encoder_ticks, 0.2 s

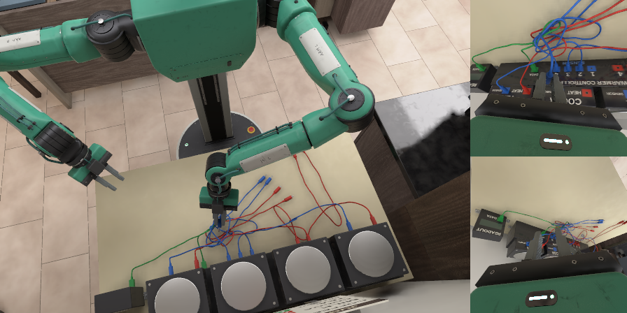R joints 79 95 -85 135 89 -55 -6, 426 -350 258, 35 36 -86, -72 69 0, 26. L joints 91 11 -110 100 55 -63 84, 593 -73 160, 48 -17 -86, 32 95 -1, 11. Torso joints 758. Base. Camera 801 -32 1098, -40 5 -91, 23 97 -4
2944,3124,1084,3590,3062,1423,1978,26,3085,2177,792,3190,2674,1333,3006,11,758,0,0,2048

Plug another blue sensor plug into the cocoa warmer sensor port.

2947,3125,1086,3589,3067,1419,1976,26,3074,2155,795,3125,2685,1287,3086,0,754,0,0,2048
